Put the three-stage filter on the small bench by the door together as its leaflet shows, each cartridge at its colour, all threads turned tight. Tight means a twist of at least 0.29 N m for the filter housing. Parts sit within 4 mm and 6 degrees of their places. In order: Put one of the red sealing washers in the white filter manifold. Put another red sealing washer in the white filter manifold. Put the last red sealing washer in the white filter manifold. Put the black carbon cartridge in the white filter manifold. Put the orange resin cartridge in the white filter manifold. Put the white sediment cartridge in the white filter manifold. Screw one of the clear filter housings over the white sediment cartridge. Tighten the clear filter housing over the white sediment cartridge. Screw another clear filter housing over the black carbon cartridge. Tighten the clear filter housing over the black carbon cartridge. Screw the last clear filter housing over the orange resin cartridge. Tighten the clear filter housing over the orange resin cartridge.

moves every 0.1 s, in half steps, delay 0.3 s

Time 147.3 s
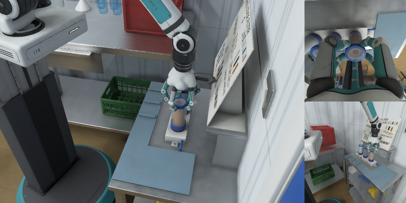C540 R526662440500600500401500484052t500467646i532490646m520528646r479528646l468490646e454529459

hold
R499496498499498498500t500507498i490504497m494490497r507491496l511502497
R499496498499496498500t500502499i497501499m498497499r502497499l504501499
R499496498500494500500t500499500i501500500m501500500r500501500l499500500
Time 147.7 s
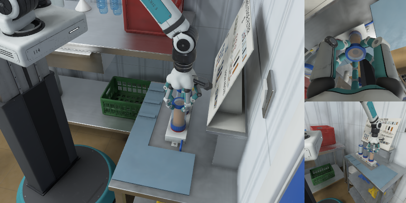C540 R526662440499600500400499502053t500467646i532490646m520528647r479528646l468490646e454529459

R499498498500494500500
R497498500500490500500t500499500m501500500r500501500l499500500
R497498500500480500500t500499500i501499500l499500500
R497498500502460499500t500497500i503498500m502502500r499502500l497499500
